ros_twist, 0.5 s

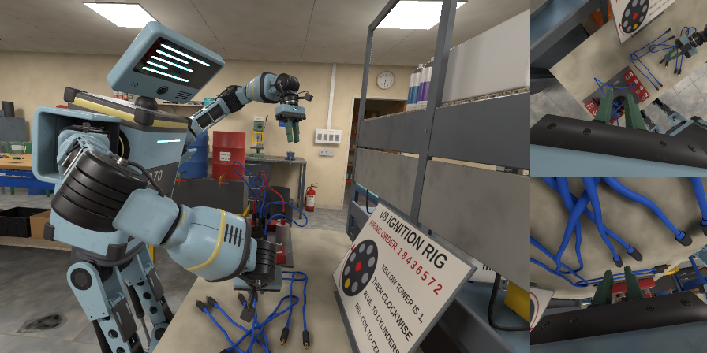R 462 -224 46, -7 68 -73, -99 -11 0, 21. L 543 122 444, 17 -21 -96, -76 -65 0, 21. Base. Camera 512 -855 455, -7 98 -16, 100 8 5

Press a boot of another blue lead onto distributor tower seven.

right_twist: {linear: {x: -0.005, y: 0.027, z: -0.056}, angular: {x: 0.04, y: 0.00, z: 0.00}}
right_gripper: {position: 0.021}
left_twist: {linear: {x: 0.000, y: 0.000, z: 0.000}, angular: {x: 0.00, y: 0.00, z: 0.00}}
left_gripper: {position: 0.021}
cmd_vel: {linear: {x: 0.000, y: 0.000}, angular: {z: 0.000}}
